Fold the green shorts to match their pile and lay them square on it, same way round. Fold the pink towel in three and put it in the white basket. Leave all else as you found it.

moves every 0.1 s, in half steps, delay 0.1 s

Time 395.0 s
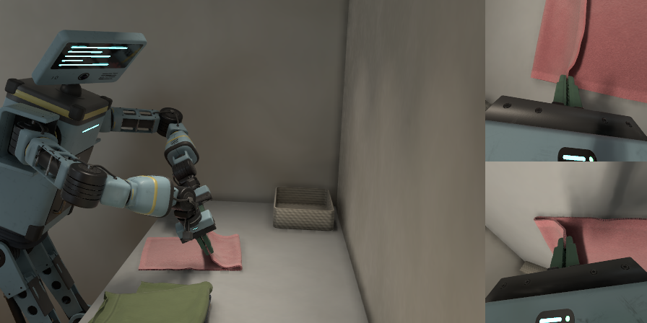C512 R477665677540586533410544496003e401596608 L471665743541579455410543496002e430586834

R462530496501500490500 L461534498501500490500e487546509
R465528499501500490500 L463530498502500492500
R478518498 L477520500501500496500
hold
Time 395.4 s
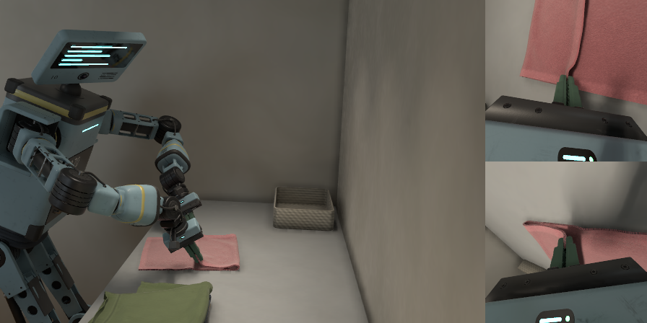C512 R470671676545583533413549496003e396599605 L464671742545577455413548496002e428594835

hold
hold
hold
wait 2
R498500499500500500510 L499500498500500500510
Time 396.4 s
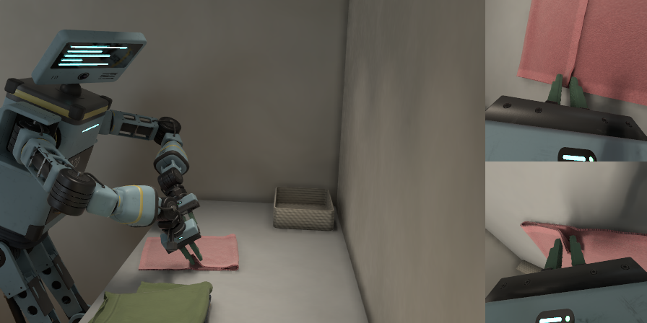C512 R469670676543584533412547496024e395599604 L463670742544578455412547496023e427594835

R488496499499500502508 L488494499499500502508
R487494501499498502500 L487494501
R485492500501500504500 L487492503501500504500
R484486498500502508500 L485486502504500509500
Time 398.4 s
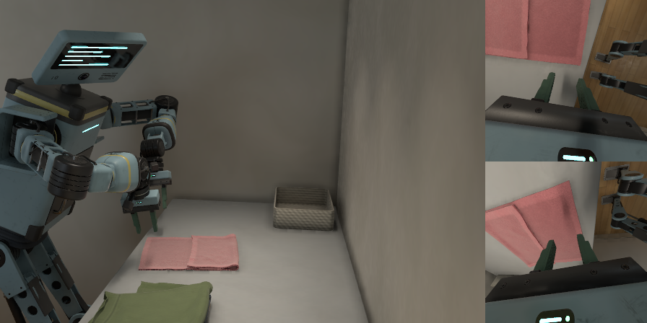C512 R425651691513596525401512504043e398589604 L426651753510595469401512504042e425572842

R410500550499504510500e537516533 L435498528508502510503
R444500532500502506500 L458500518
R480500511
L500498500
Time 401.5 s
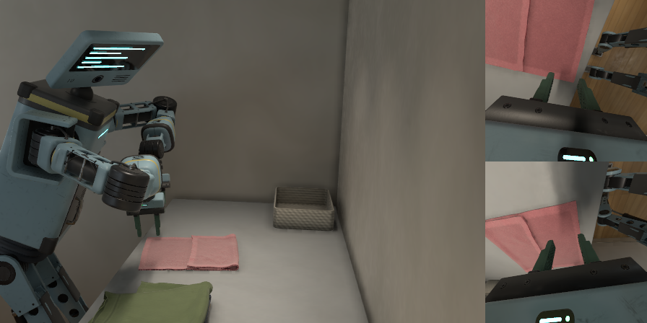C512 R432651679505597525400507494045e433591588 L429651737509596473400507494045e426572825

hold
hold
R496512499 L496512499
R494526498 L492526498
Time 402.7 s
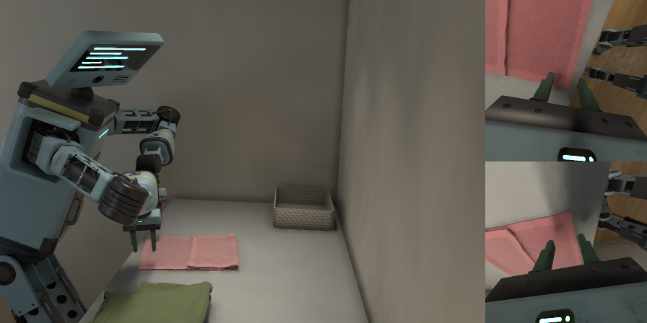C512 R429665678504597524400505494045e431600588 L425665736507596473400505494045e428583822

R496516501 L494518498
R498506499
hold
hold
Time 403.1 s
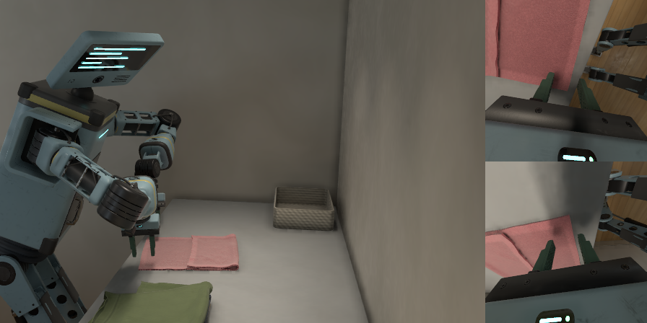C512 R428667678504597524400505494045e431601588 L425667735507596473400505494045e429585821

R501512498 L502512501
R501524496 L502524501
R501528496 L500528500
R501524496 L498524499
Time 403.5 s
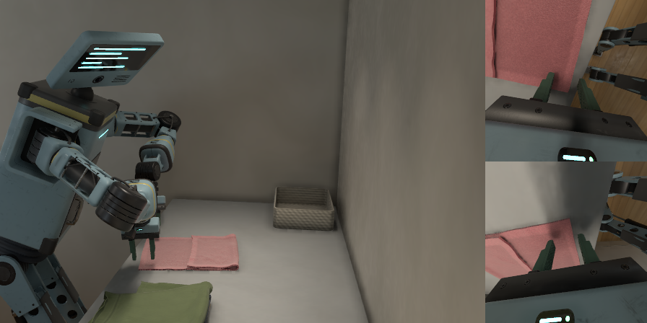C512 R428671677504597524400505494045e430603588 L425671736507596473400505494045e429588821

R499520498 L500520500
R499518498 L500516500
R500514500 L500512500
R502510501 L500510500
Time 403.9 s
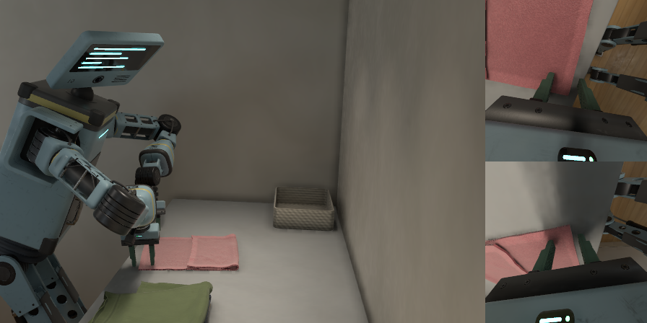C512 R428675677504597524400505494045e429605588 L425675736507596473400505494045e428591821

hold
R500502500
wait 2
R502502501500500500495 L502504501500500500494
R504502501501500498490 L504504501500500500489
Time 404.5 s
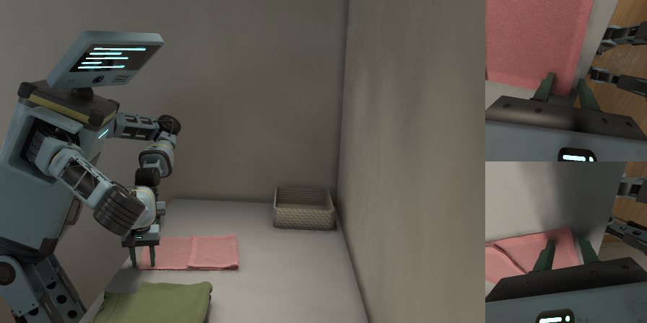C512 R428675677504597524400506494040e429605588 L425675736507596473400506494041e428591821

R504502499 L506504500501500498500
R504502499501500498493 L504504501501500498493
R506502500 L506504500501500498500
R504502501501500498496 L504504501501500498496
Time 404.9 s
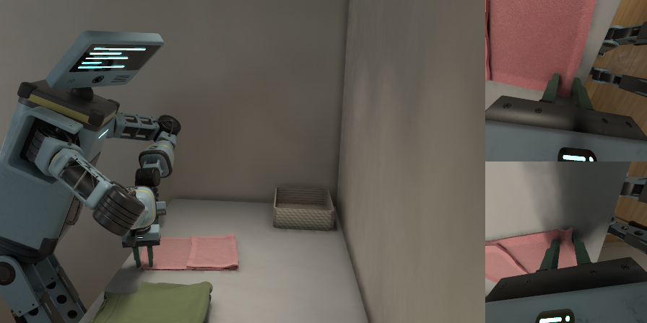C512 R429675677505597525400507494028e428605588 L426675736509596473400507494028e428591821

R506502502 L506504500
R504502501501500498495 L504504501500500500495
R506502500e503494503 L506504502501500498500
R504502499499500498495 L506504502501500498495
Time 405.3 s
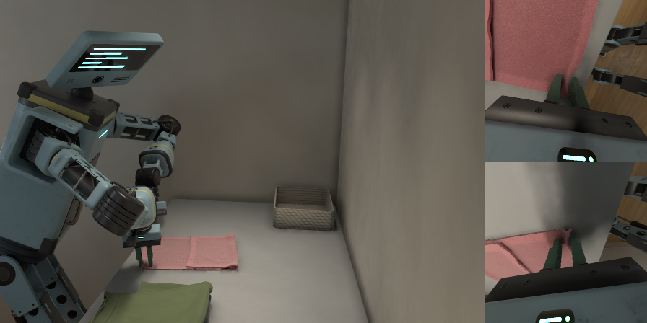C512 R430675677507597525401509494019e429605588 L427675736510596473401509494018e428591821

R506504500 L506504502
R504504501501500498496 L504504501501500498496
R506502502 L506506500
R504504499501500498496 L506504500501500498497
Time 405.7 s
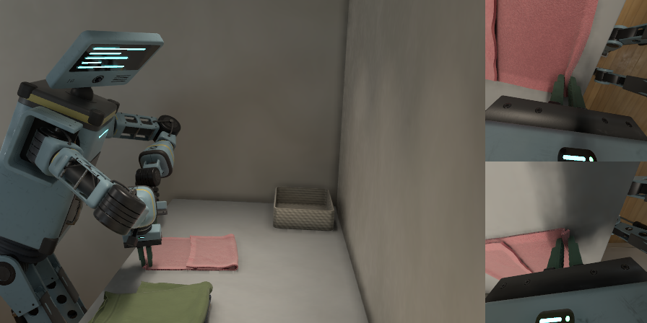C512 R431675677509596525401510494010e429605588 L427675736512596473401510495010e428591821

R506504500
R504504499 L504506501
R506504500499500498500 L506506502501498498500
R506504500 Le503498497
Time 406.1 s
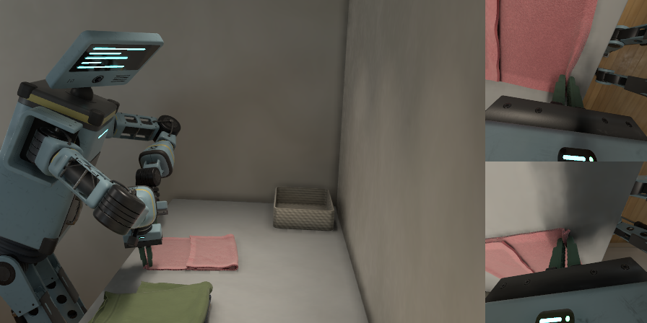C512 R432675677510596525401512494006e429605588 L428675736513595473401512494005e428591821

R504504501500500500490 L504506501
hold
hold
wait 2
R504490499499500504500 L506492502501500502500
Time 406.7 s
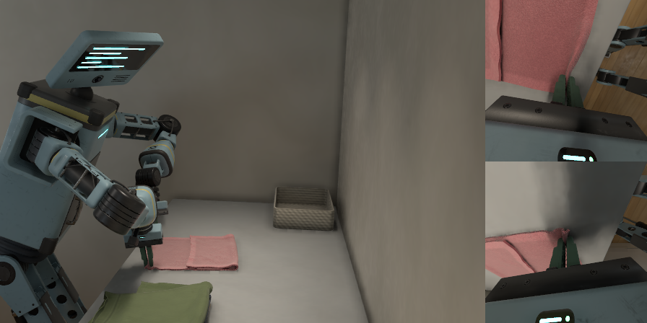C512 R432675677510596525401512494005e429605588 L429675736513595473401512494005e429590820

R510476501498500506500 L510476503500500506500
R514468502498500506500 L514468502498500506500
R516466502500500506500 L516466500498500506500
R518468501500500506500 L518468501500500506500
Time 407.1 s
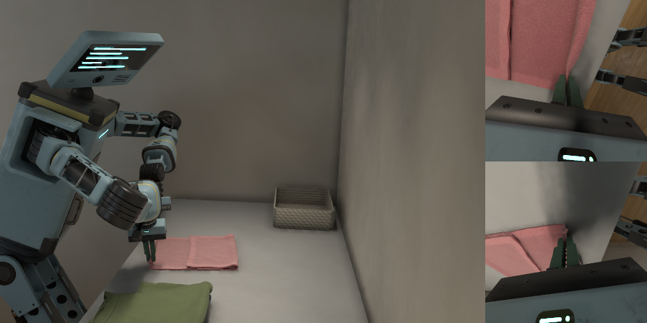C512 R434669678506597525401508494004e431601588 L431669736510596473401508494005e429585821

R523468500500500506500 L522468502500500506500
R525470500500500508500 L527470501500500508500e502462499
R529468501499500510500 L531468502499500510500
R535470501499500512500 L537468502499500510500
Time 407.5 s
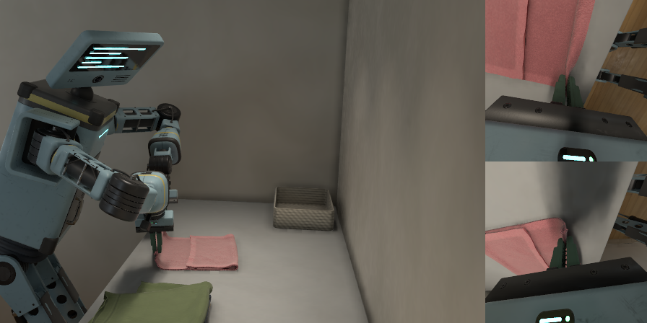C512 R440662678501597525400503494004e432595588 L437662736504596473400502494005e429577821

R539470502499500512500 L543468501499500510500
R543470503499500510500 L545470502499500512500
R545474504499500510500 L547472502499500512500
R545482504499500512500 L547480502499500510500
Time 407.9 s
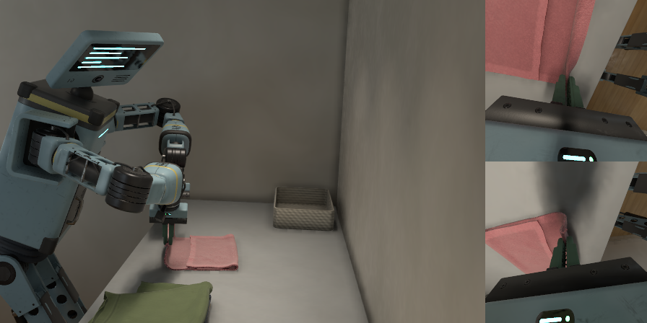C512 R450656678492597524400494494004e435592591 L448655737495596472400493494005e429573820

R545488504499500512500e518488519 L547486502499500510500e510494486
R545494504499500510500e518490519 L545496502499500510500e512500485
R543500503499500510500 L545500502499500510500e512508485
R541506501499500512500 L545506502499500512500e515514481
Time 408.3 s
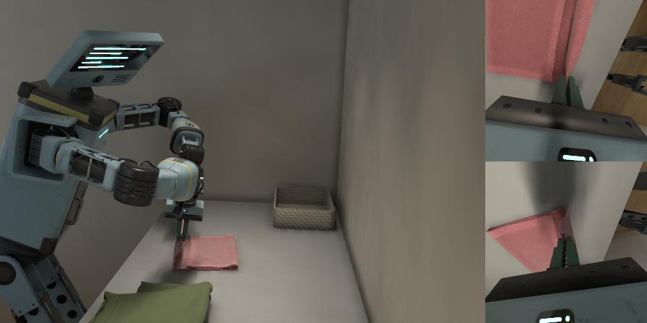C512 R458655679485596523401486494004e439590595 L456654737488595472401486494005e432573817

R543506501501500513500 L547506502499500512500
R543510503501500513500 L545510504499500510500
R543510503499500512500 L545510502499500510500
R539512502499500512500 L543512503499500510500
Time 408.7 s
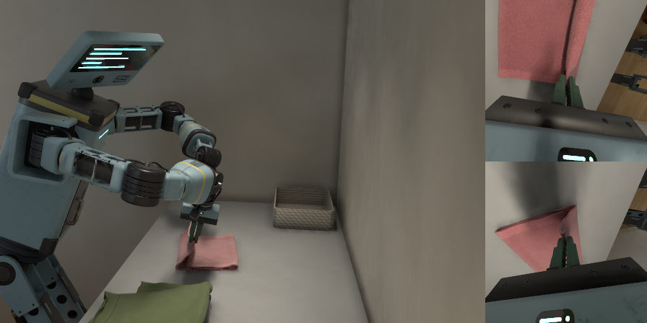C512 R468657679477594523403477494004e442592601 L466656738480594471403478494005e435577812

R536512504499500512500 L539512502499500510500
R534512503499500510500 L537512502499500510500
R532514503499502510500 L534514503501500511500
R531518500499502510500 L532516503499500510500
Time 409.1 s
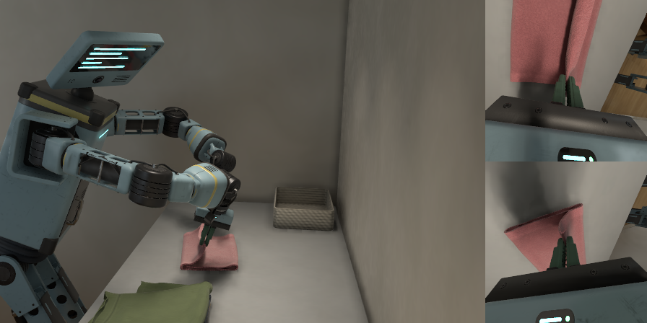C512 R476660680468592523405469494004e445594608 L475659738471591471405469495005e439582806

R529520501499500510500 L531518500499500510500
R529520501499500510500 L531522502499500510500
R529522501499500510500 L529522501500500508500
R527524501499500510500 L527526501500498508500
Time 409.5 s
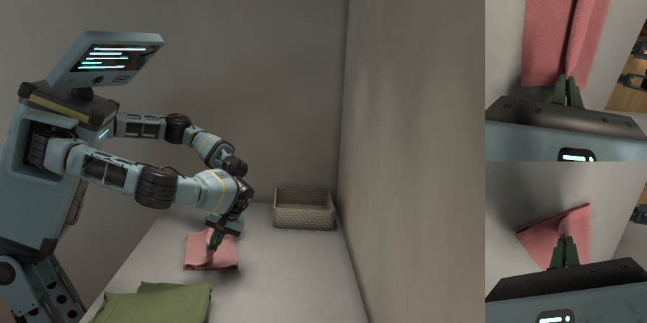C512 R482664680462590522407463494004e448598616 L480663739465589470408462495005e442587799

R524526502499500512500 L527526501499500510500
R524528502499500510500 L524528502499500510500
R520526501497500510500 L523526500500500508500
R512516501498500506500 L515518500501500504500
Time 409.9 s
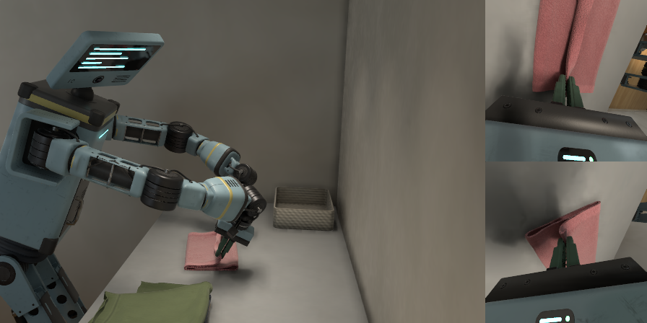C512 R487669680455587522411455495004e450601626 L486669739459586470411456495005e444594788

R504506501
hold
hold
hold
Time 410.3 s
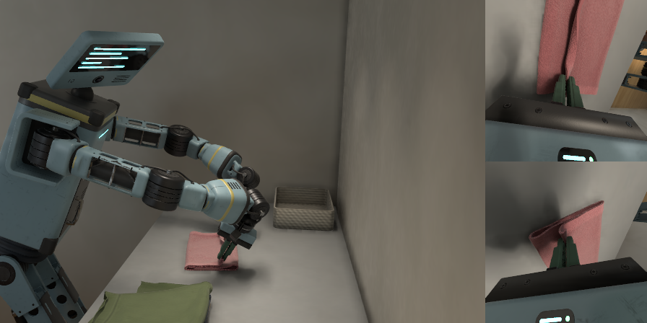C512 R487670681455587522411455495004e450602627 L486670739459586470411455495005e444595787

hold
hold
R500498500501500498510e501490496 L500498500501500498503
R502498499500500494509 L502496501500500494508
R504496499500500492500 L504496501500500492500
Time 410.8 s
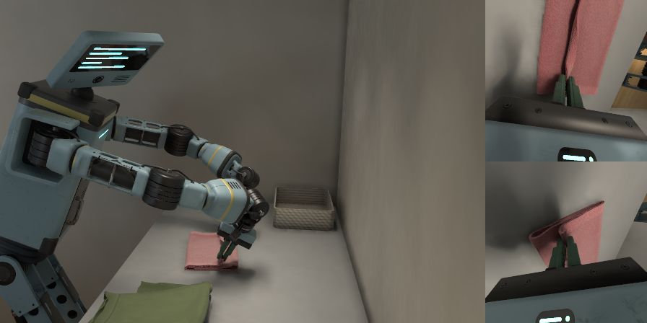C512 R488670680458588522410458495013e450600626 L486669739461587470409458495005e444594788

R504498501500500492506 L506498502500500492514
R508496502502500492500 L508498500500500492500
R510496501502500492512 L508498500500500492509
R510498501500500492500 L508498500500500492500
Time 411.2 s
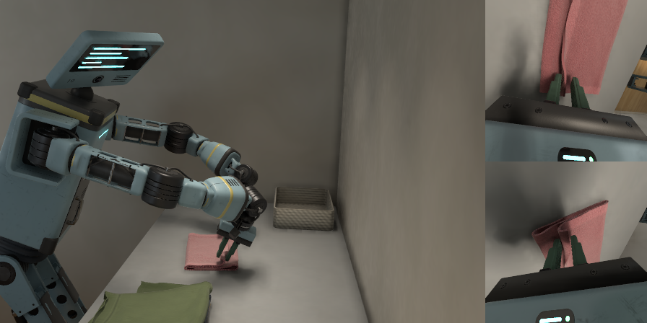C512 R489669681462590522408462494026e450599624 L488669739466589470407463495026e444592790

R510498501500500492500 L510496503502500492500
R513498499500500492500 L514498502502500492500
R516496500501500490500 L516498500501500490500
R522498502501500488500 L518498501499500487500
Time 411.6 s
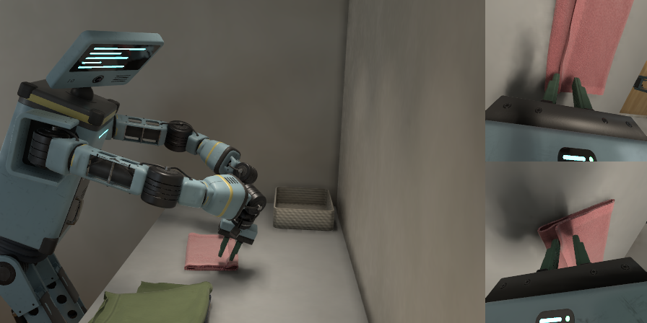C512 R492669681468592523405469494026e450598623 L491669739472591471405469494026e444591791

R525498500501500488500 L522498502501500488500
R525498500501500488500 L522498502501500488500
R523498500499500487500 L523498500501500488500
R518498501499500487500 L516498502501500488500
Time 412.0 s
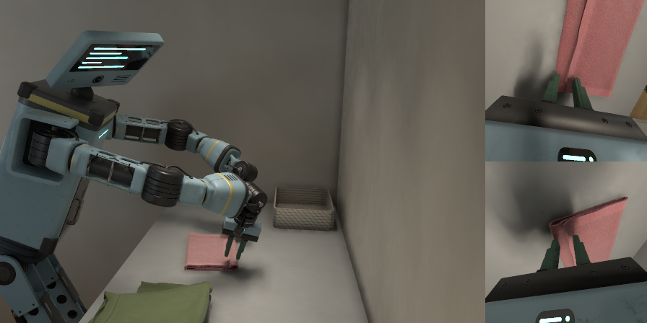C512 R497668681477595523403478494026e450598623 L495668740480594472403478494026e444590792

R512494503501500488504 L510494501501500490505
R503482503501500488500 L502482499501500490500e497474518
R497468505499500489505 L497468497501500488509
R490456506497500489500 L491458494503500488500
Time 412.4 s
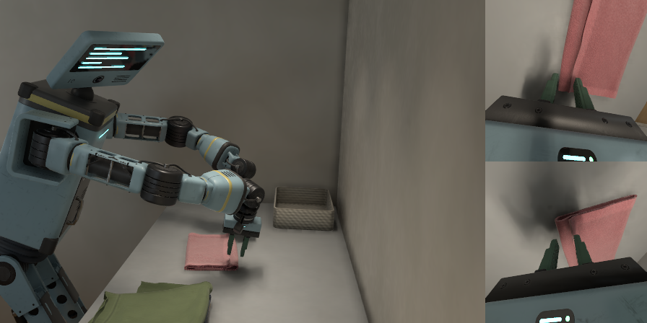C512 R498665682485596523401486494035e450595619 L496664739488595472401486494035e443585795

R486454505499500489503e495466472 L488456493503500488503
R482464504499500489500 L481464493503500490500
R477476502500500492503 L475476491502500492503
R467484501500500492500 L467486493502500492500
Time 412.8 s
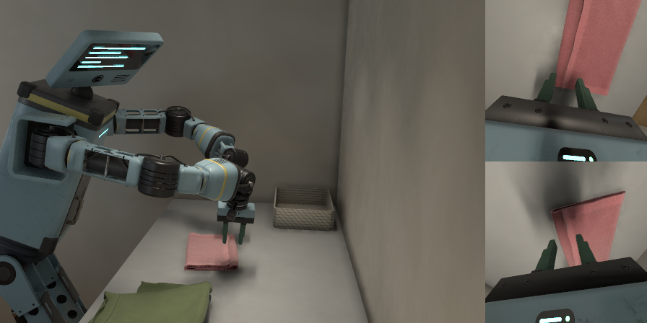C512 R494657683493597522400494494041e448590613 L492657738495597474400494494041e441578800

R458484501500500492503 L461484492500500492503
R449486503498500491500 L450484493500500492500
R441488503498500491503 L440488492502500492503
R433490503500500492500 L434490493502500492500
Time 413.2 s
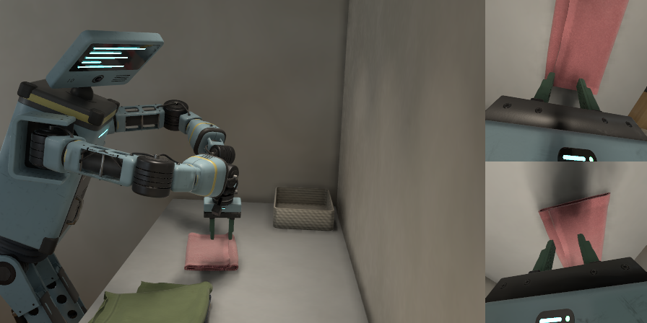C512 R484654683499598521400501494047e445588606 L482653736502597475400501494047e438572807

R427492501500500492503e484488467 L428494491502500492503
R421494502500500494500e485488471 L420496491502500492500
R423496502500500494500e486494475 L422496491502500494500
R450498501 L450498495
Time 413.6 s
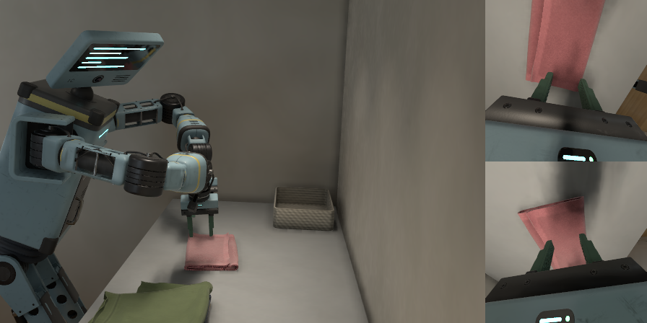C512 R468652683505598521400507494050e442586599 L466652734508597476400507494050e435566812

R482502499 L482502497500500500500
R500502500
hold
hold
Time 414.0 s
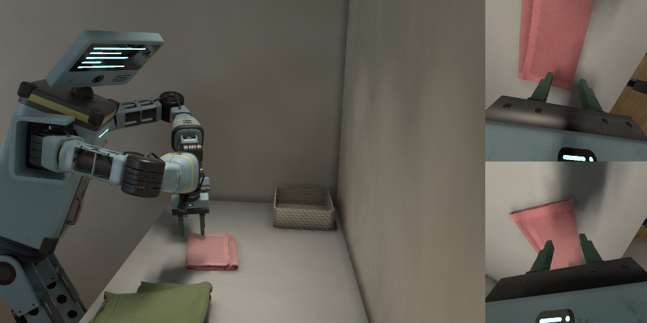C512 R465652684505598521400507494050e441586598 L464652734508597476400507494050e434566812

hold
R497518505502500499500 L495518495509500498500
R495538511505500497500 L492536490519500499500e528498451
R493546512507500498500 L493544488523500500500e533502440
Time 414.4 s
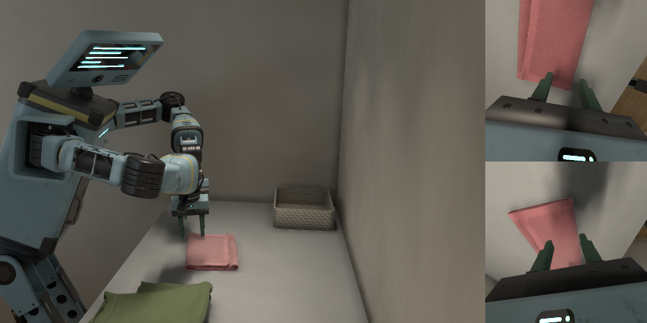C512 R464656685506597523400508494050e441588599 L463656732509598483400508494050e437566807

R495542511509500498500 L494540490523498498500e528504441
R493538511509500498500 L494538492523498498500e526510441
R496534507507500498500 L494536492523498498500e523506438
R497536505507500498500 L495536495521500499500
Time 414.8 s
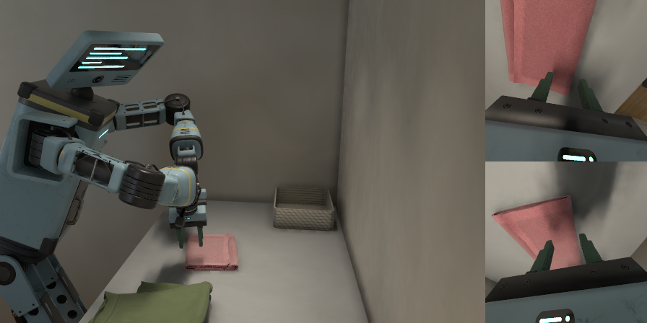C512 R463665687507596528401509495050e440594598 L461665730510600500401509495050e443568794

R499530504507500498500 L499528496519500499500
R498530501 L498530499513500499500
R500524500 L500524500506500500500
R502522501 L499524502
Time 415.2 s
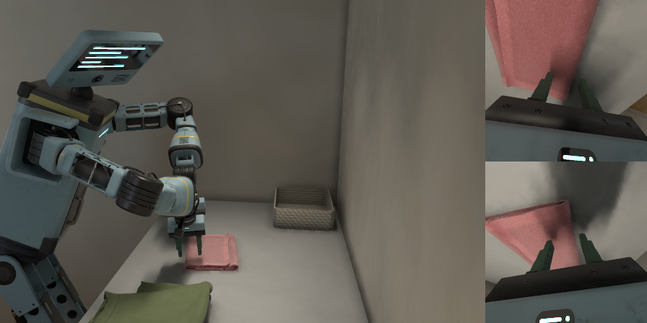C512 R463671687508595531401510495050e439598598 L461671730510599509401511496050e445571787

R500522500 L500524500
R500520500 L500520500
R500518500 L500516500
L500510500
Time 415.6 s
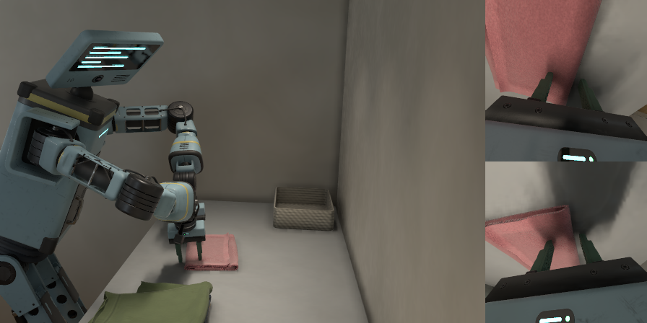C512 R463675687509595531401511495050e439600599 L461675730510599510401511496050e446574786

hold
hold
R502504501500500500494 L502504501500500500495
R504504499500500500489 L504504501500500500489
R504504499500500500500 L504504501500500500500
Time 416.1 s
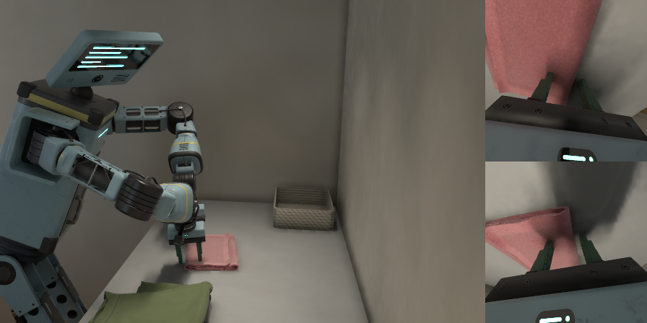C512 R464675687510594531401512495040e439600599 L462675730511599509401511495040e446574786

R502504501500500500490 L504504501500500500491
R504504499500500500490 L506504502
R504506499500500500497 L504504501500500500496
R504504499 L506504502501500498500
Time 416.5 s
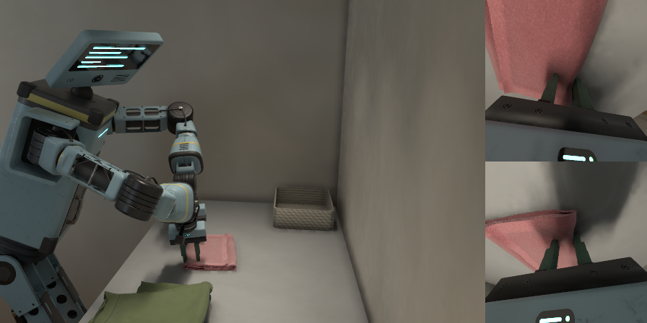C512 R464675688510594532401513495027e439600599 L463675730512599509401512495026e446574786

R504504499498500499493 L506504502501500498494
R506504500499500498500 L506504502
R506506500501500498494 L504504501500500500494
L506504502
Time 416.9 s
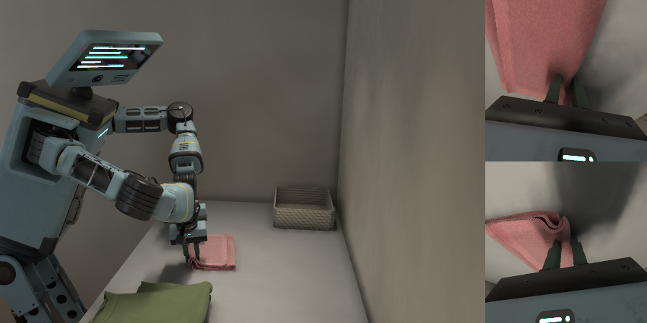C512 R465674688512594532401514495016e439600599 L464675730513599509401514495016e446574786

R504506499500502500494 L506506502500500500494
R506506500 L506504502501500498500
R506506500498500499494 L506506502501500498496
R507506498 L506506502
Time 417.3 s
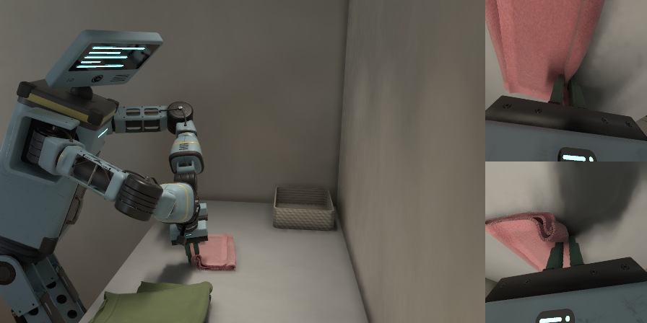C512 R466674688513594532401515495009e439600599 L465674730515598509401516495008e446574785

R507506498499500498500 L506506502
L506506502500500500500
hold
hold
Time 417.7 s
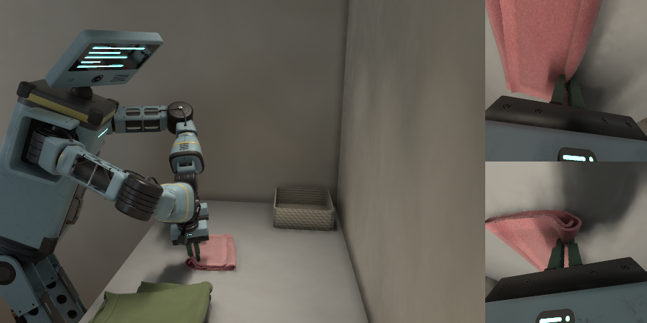C512 R467674688514594532401517495009e439600599 L465674730515598509401516495008e446574785

L501506502500500500497
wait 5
R506492500 L503492503
R511476499 L510478503
R513466499e507476498 L514468502501500498500
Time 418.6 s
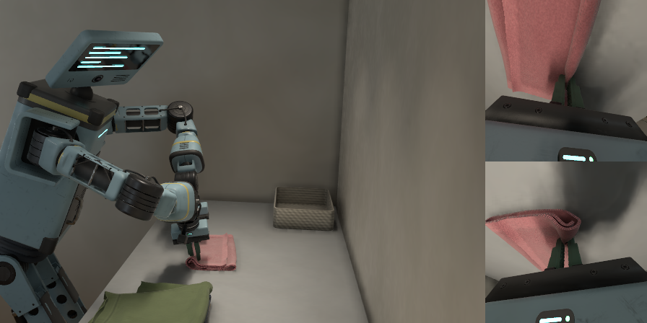C512 R468672688514594531401516495009e439599599 L466672730515598509401516495007e445572786

R512462501501500498500e507474498 L514464502
R512462501 L512462501
R516460500501500498500 L514460502501500498500e495470503
R518460501 L516460500e496470501
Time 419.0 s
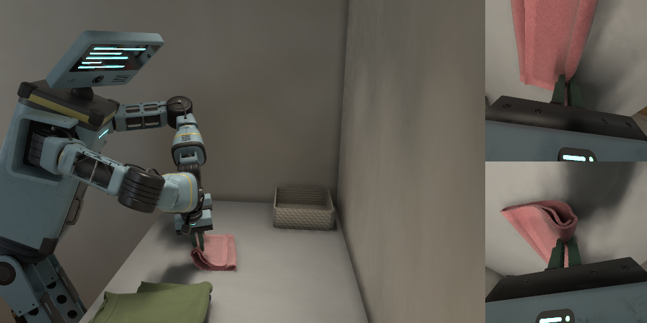C512 R471664688515594532402518495008e440594599 L469664730517598509402517496007e445567788

R518460501501500498500 L518460501501500498500
R518460501499500498500 L520460501501500496500
R520458501499500496500 L523458500
R523458500 L523458500499500496500
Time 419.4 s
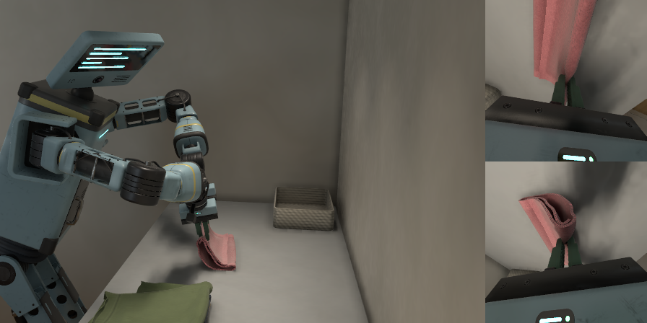C512 R475655688517593532402520495008e441590599 L473655730519598510402519496007e444562788

R525458500501500496500 L525458500
R526456503 L526456503501500496500
R529456501501500496500 L529456501501498496500
R531454502e506472508 L531454500
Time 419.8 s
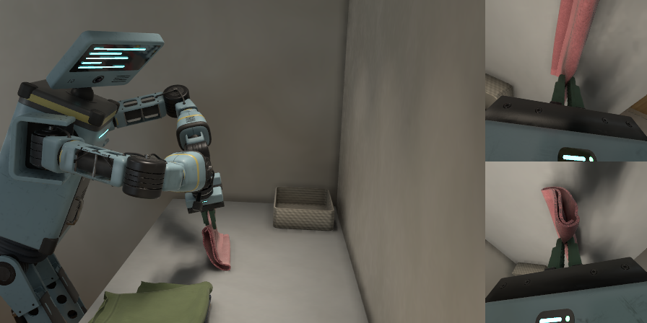C512 R481646688519593532403522495008e442586599 L479646731521597510403522495007e442557789

R531452502499500498500 L532454503501500496500
R532452503499500496500 L534452503
R531458502 L531456502499500496500
R521472499 L521470499
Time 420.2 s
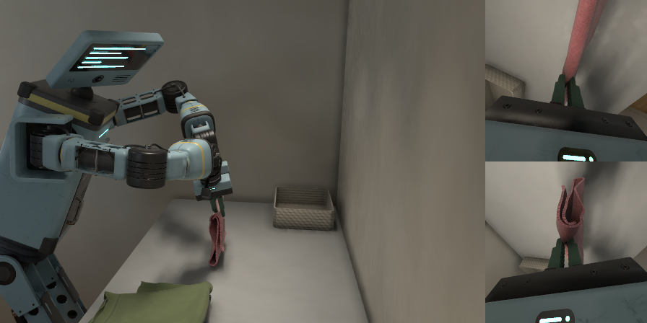C512 R488636689521592532403524495008e444580601 L486636731523597510403524495007e441554790

hold
R500500500
hold
hold
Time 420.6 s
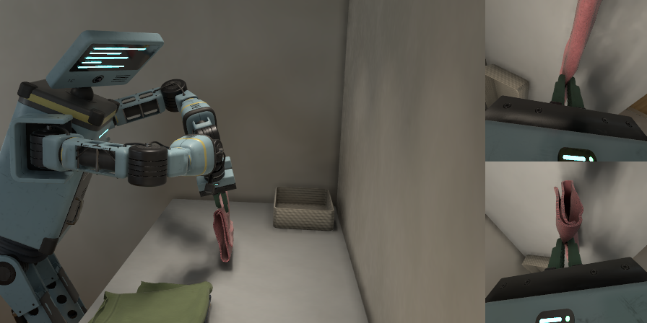C512 R489634689521592532403524495008e444580601 L487635731524597510403525495007e441553790

hold
hold
hold
hold
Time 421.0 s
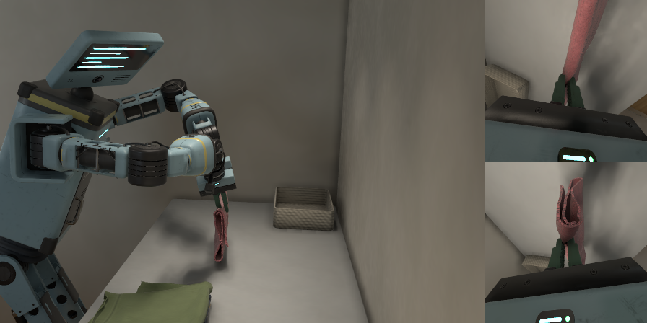C512 R489634689521592532403524495008e444580601 L487635731524597510403525495007e441553790

hold
hold
hold
hold
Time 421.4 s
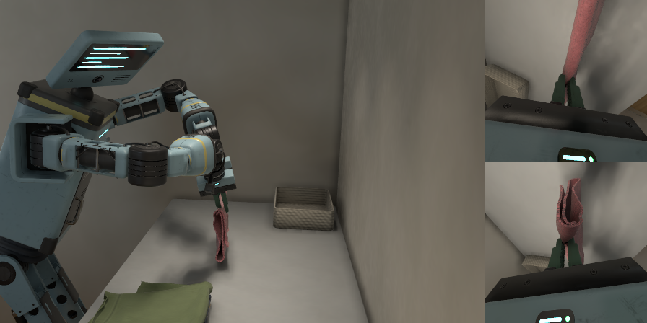C512 R489634689521592532403524495008e444580601 L487635731524597510403525495007e441553790

hold
hold
hold
hold
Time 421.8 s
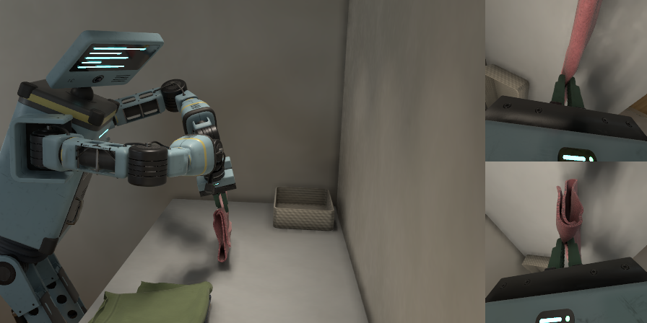C512 R489634689521592532403524495008e444580601 L487635731524597510403525495007e441553790

hold
hold
hold
hold
